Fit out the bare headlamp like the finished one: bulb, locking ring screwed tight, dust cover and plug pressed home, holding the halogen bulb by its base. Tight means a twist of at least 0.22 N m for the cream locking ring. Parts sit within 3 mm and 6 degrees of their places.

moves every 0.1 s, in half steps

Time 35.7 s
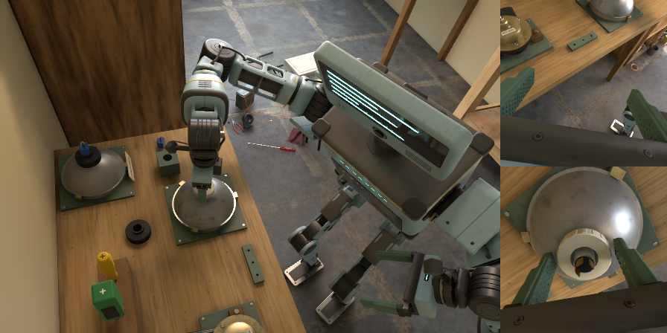C551 R484716402500600499493501600068e487667479 L577687331427559535547505588110e671705289

R500500500502396501500e498504499
R500500500502396501500
R500500500502398501500
R500502500502398501500
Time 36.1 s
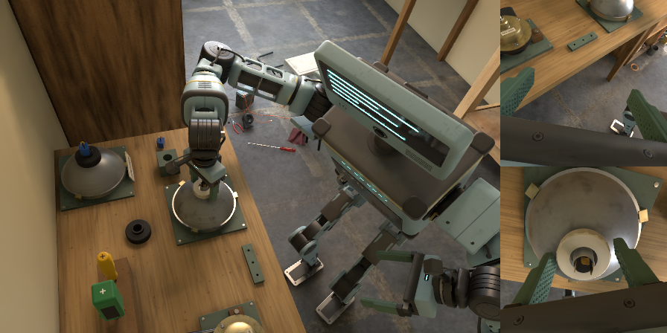C551 R484716402500600500424500565068e487669478 L577687331427559535547505588110e671705289

R500500500500398500500e498508499
R500500500500396500500
R500500500502396501500
R500500500502398501500e499502497
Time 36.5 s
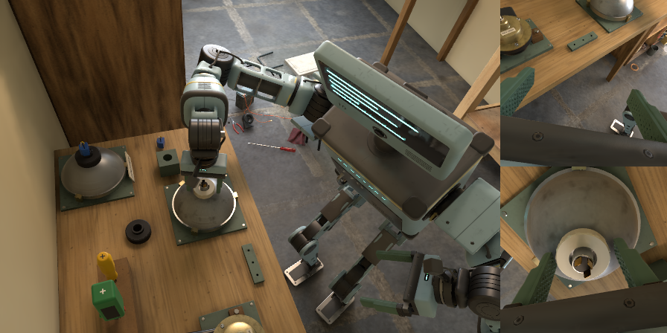C551 R484716402500600500400500492068e486672478 L577687331427559535547505588110e671705289

R500500500502398501500
R500500500502396501500
R500500500501396498500
R500500500501398498500e499502497
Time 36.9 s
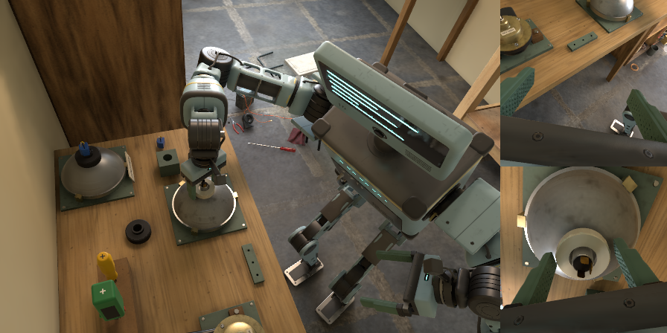C551 R484716402500600500435500424068e486673478 L577687331427559535547505588110e671705289

R500500500502398501500
R501500498502396501500
R501500498502396501500
R500500500500398500500e499506502
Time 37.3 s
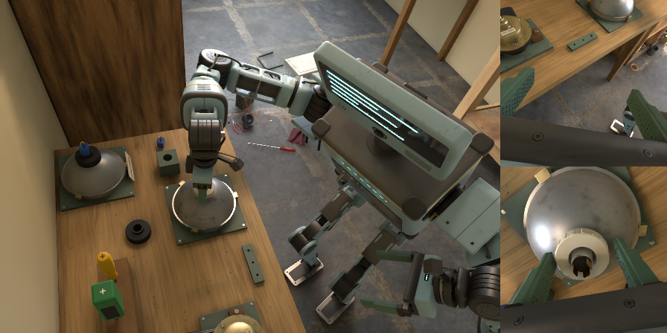C551 R484716402500600500509500400068e485675478 L577687331427559535547505588110e671705289

R499500502500398500500
R499500502502400501500
R500502500502418501500
R501500498500442500500e500500500
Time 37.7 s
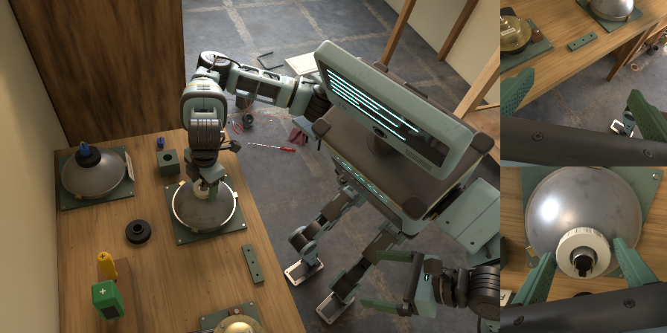C551 R484717402500600500569500427068e485676478 L577687331427559535547505588110e671705289

R500500500500470500500
R500500500500490500500
hold
R500500500500500500460
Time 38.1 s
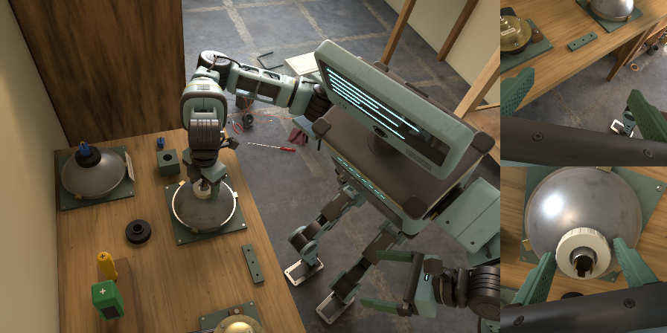C551 R484717402500600500575500434067e485676478 L577687331427559535547505588110e671705289

R500498500500500500460
R500498500500500500460
R500498500500500500490
R500498500500500500490
R500498500500500500490
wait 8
R500496500500522500500
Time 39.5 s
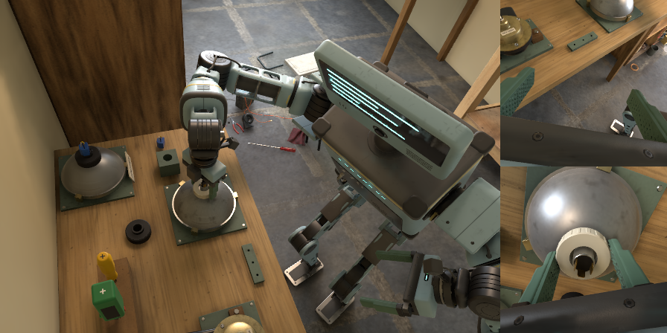C551 R484717402500600500573500432057e485676478 L577687331427559535547505588110e671705289

R500498500500548500500
R500498500500574500500
R500498500500594500500e503486499
R500498500498602499500
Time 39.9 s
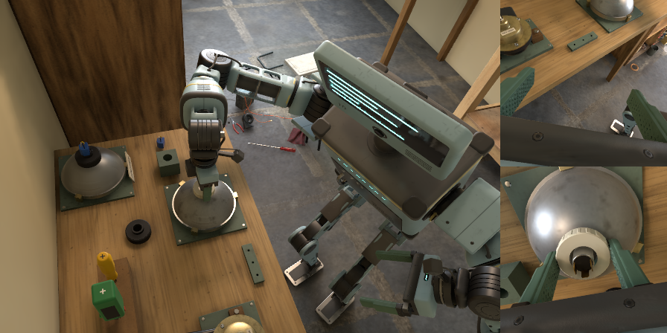C551 R484717402500600500522500402057e485675478 L577688331427559535547505588110e671705289

R500498500498602499500
R500498500497602501500
R501498498497604501500e502490504
R501498498497604501500
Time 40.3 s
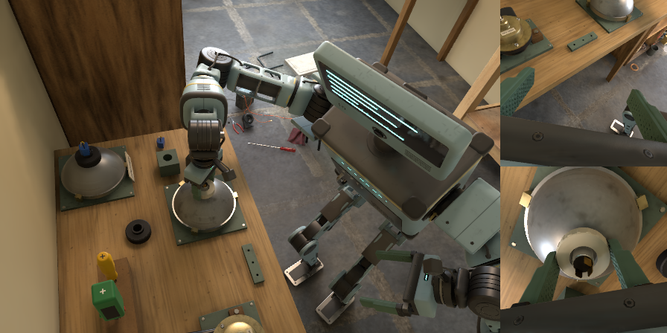C551 R484717403500600501446501416057e486673478 L577687331427559535547505588110e671705289

R501498498496604500500
R501498498494604501500e503492507
R501498498496604502500
R499498497496602502500
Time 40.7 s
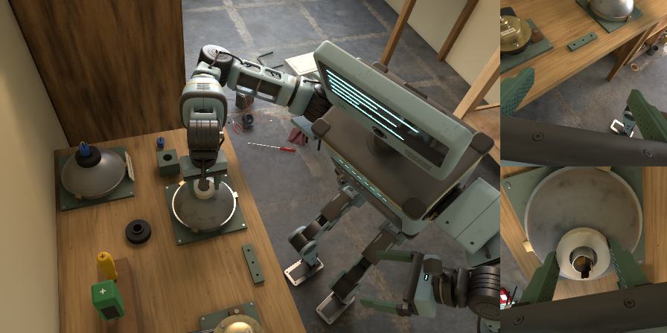C551 R484717403501600501402501479057e486672478 L577687331427559535547505588110e671705289

R499498497496602502500e503492507
R498498499496604502500
R498498499498604503500
R498498499498604503500e503488502
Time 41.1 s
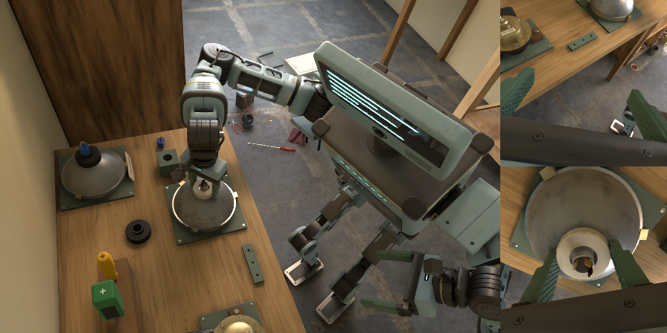C551 R485717403501600500416501554057e486671478 L577687331427559535547505588110e671705289

R498498499498604503500
R498498499499604502500
R498498499499604502500e504484498
R498498499499604502500
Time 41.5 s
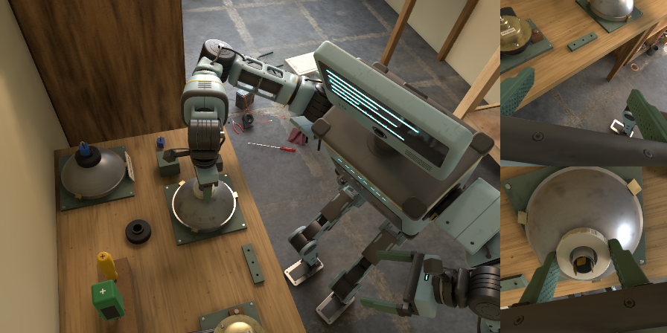C551 R485717402501600500480500598057e487668479 L577687331427559535547505588110e671705289

R497498501499600502500
R497498501499582502500
R497498501499564502500
R497498501499556502500
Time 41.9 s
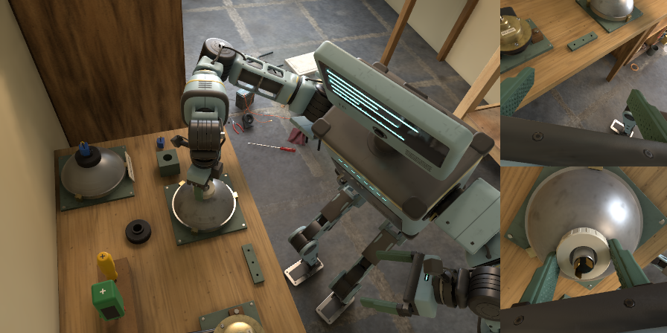C551 R485717402500600500537500593057e487667479 L577687331427559535547505588110e671705289

R497498501499552502500e503490502
R497498501499534502500
R497498501500516500500
R500498500
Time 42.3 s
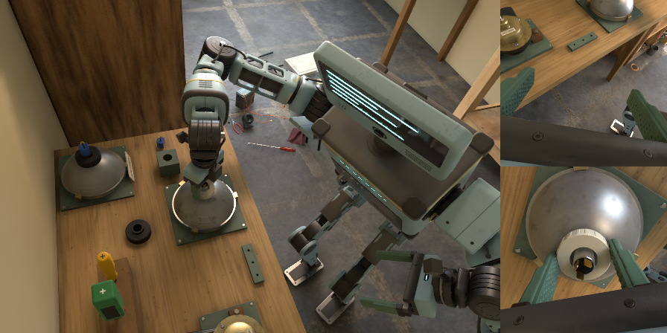C551 R484717402500600500552500585057e488666479 L577687331427559535547505588110e671705289

hold
R500498500500508500513
hold
hold
hold
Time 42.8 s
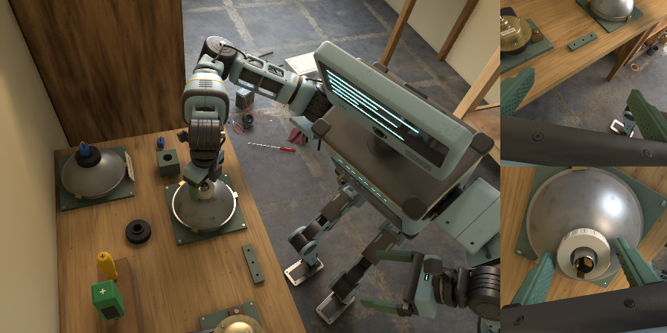C551 R484717402500600500554500584070e488666479 L577687331427559535547505588110e671705289

R500500500
hold
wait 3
R500502500
hold
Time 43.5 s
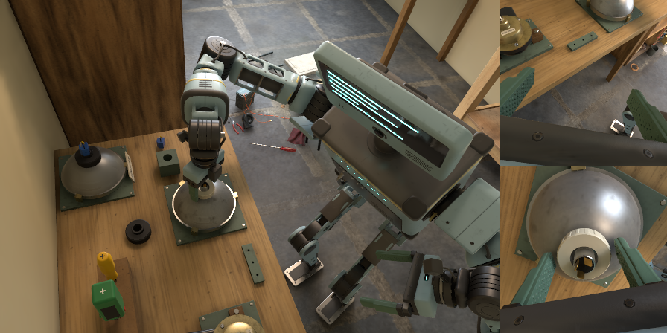C551 R484717402500600500555500584070e488666479 L577687331427559535547505588110e671705289

hold
hold
R500488500
R498472499500498500514
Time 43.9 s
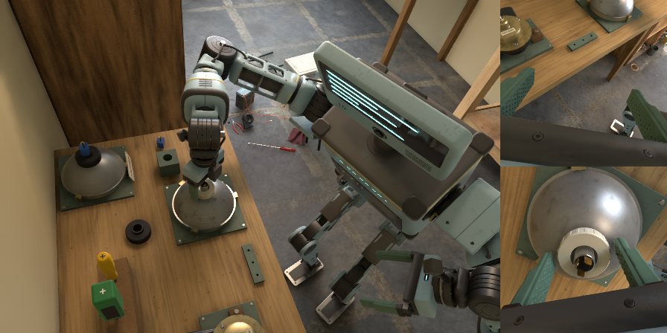C551 R484715402500600500555500584070e488665479 L577687331427559535547505588110e671705289

R489450495498492503500
R475436487496482507500
R452448474494466513500
R434472465495454518500
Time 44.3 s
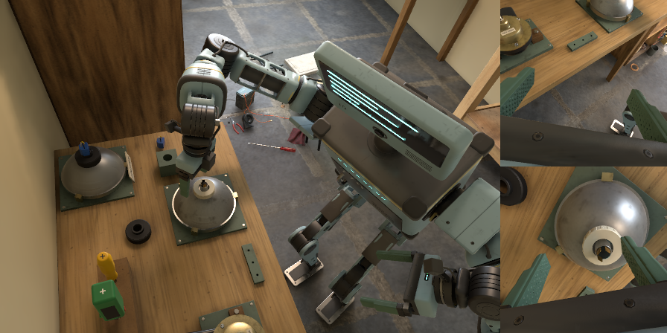C551 R477704398493600496537507593084e488662476 L577687331427559535547505588110e671705289

R427498463496448521500e497500479
R427518463495448523500
R427534463497448527500
R428542464499448528500
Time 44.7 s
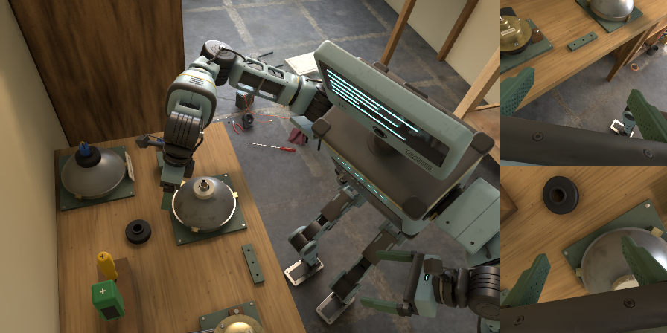C551 R461708390479597487497512599084e487664472 L577687331427559535547505588110e671705289

R429546462502448527500
R431548463503450528500
R434548465503452528500
R441544469504458527500e495518485
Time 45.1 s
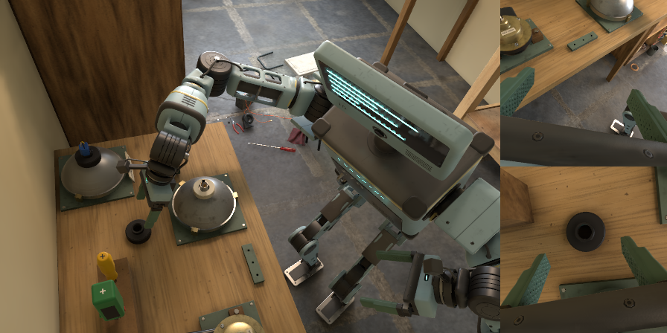C551 R446719382466592479459505591084e485670468 L577687331427559535547505588110e671705289

R457532478504470519500
R475518487503480514500
R490510494
R497504498
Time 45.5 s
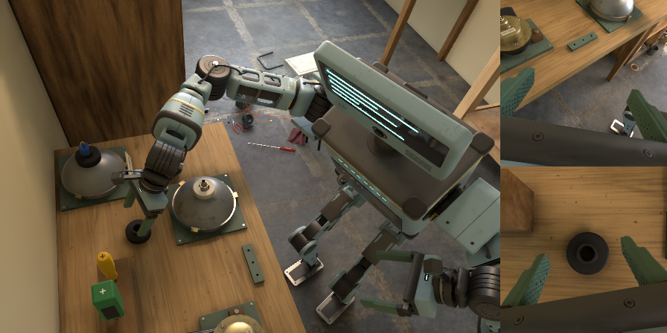C551 R441722379461589476448500585084e485672465 L577687331427559535547505588110e671705289

hold
hold
R500512500
R500526500
R498546499
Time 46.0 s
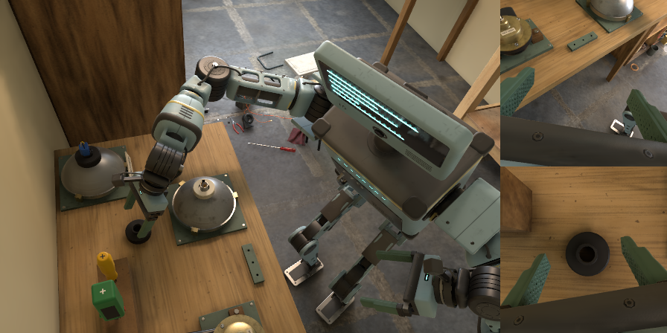C551 R441725379461589476448500585084e485673465 L577687331427559535547505588110e671705289

R498558499
R498554499
R498540499
R501526498
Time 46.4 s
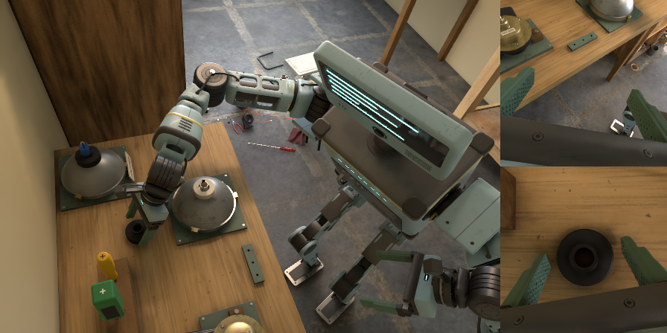C551 R440736379461589477448500585084e484678465 L577687331427559535547505588110e671705289

R501516498
hold
hold
R500500500500500500460
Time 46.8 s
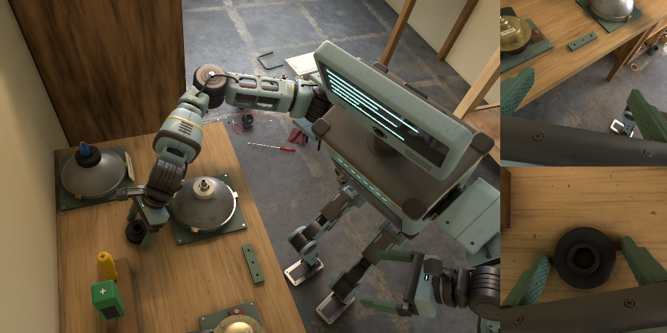C551 R441738379461589476448500585084e484679465 L577687331427559535547505588110e671705289

R500500500500500500460
R500500500500500500460
R500500500500500500490
R500500500500500500490
R500500500500500500490
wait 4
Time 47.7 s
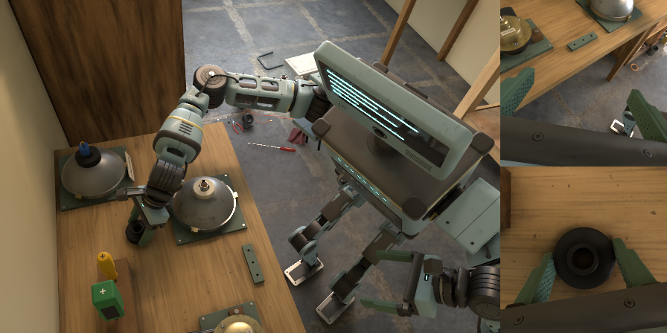C551 R441738379461589476448500585065e484679465 L577687331427559535547505588110e671705289

R500486500
R503468502
R518446509500498500500e505470518
R535432515500496500500
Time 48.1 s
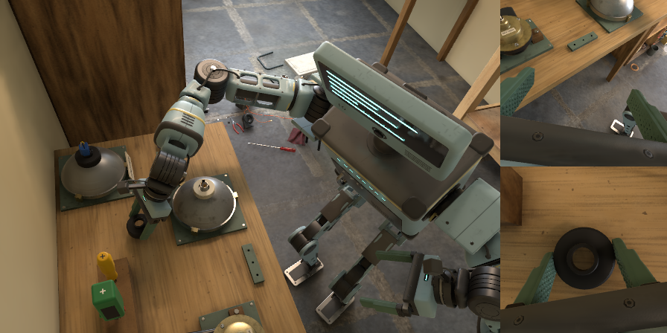C551 R442732380461589476447500585065e484676466 L577687331427559535547505588110e671705289

R551428523500496500500
R561428527500496500500
R567430529501496498500
R570432528501494498500
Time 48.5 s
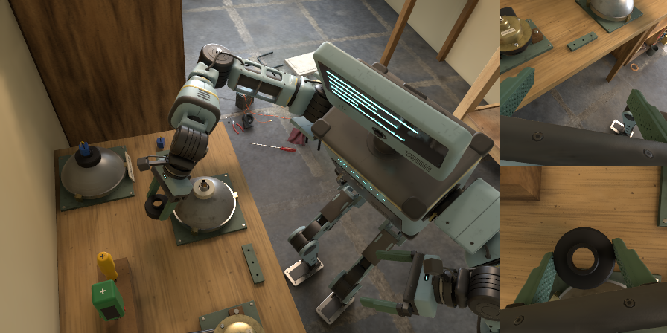C551 R457714386462589474444500583065e486669475 L577687331427559535547505588110e671705289

R572436529501494498500e514470537
R574442533500494500500e515470536
R577458532500496500500
R575478531501496498500
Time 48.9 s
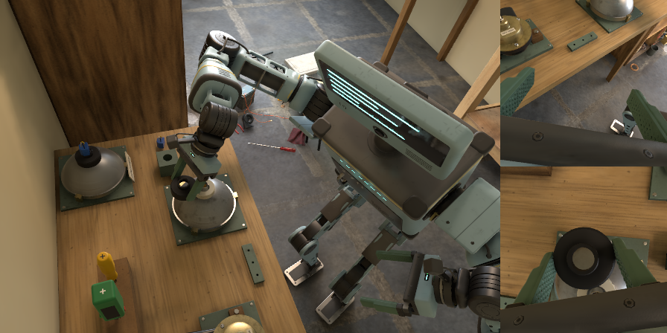C551 R473703393463589473441500580065e489664483 L577687331427559535547505588110e671705289

R558494525501496498500e501514520
R538502515
R517504506
hold
